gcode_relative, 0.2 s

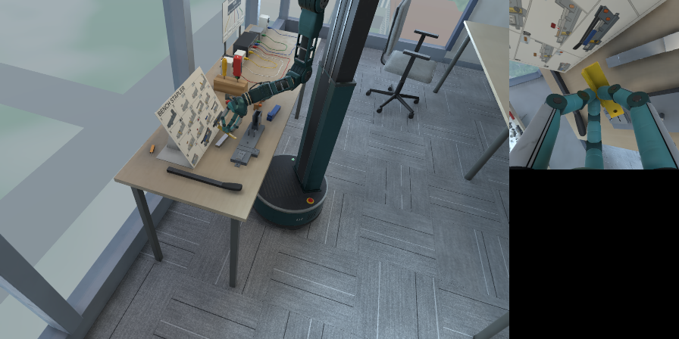R 469 190 117, 52 25 -82, -86 12 -50, 2, tips 0 -7 152, 12 7 152, -7 4 151. Base. Camera 635 1296 1024, -19 -66 -72, -98 21 7

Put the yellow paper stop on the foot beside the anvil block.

G91 G1 X-7.3 Y4.6 Z-3.4 A-1.6 B3.0 C0.0 S0.0
